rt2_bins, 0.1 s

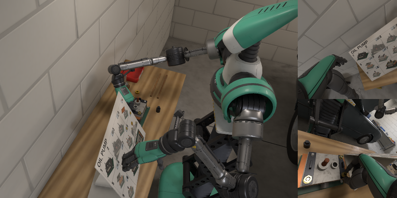R 489 -43 87, -1 0 -100, -71 70 0, 0, tips 10 35 123, 16 57 124, 7 44 68, -10 40 60, -21 40 54. L 373 466 342, 0 0 -100, -100 0 0, 96, tips 15 12 123, 21 -106 124, 4 -106 125, -13 -107 122, -28 -104 102. Base. Camera 390 1023 1132, 0 -74 -67, -99 -9 11

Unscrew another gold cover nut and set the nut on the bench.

0 129 128 128 127 127 87 249 128 128 128 128 128 128 128 128 128 128 128 128 128 128 128 128 128 128 128 128 128 0 128 128 128 128 128 128 128 128 128 128 128 128 128 128 128 128 128 128
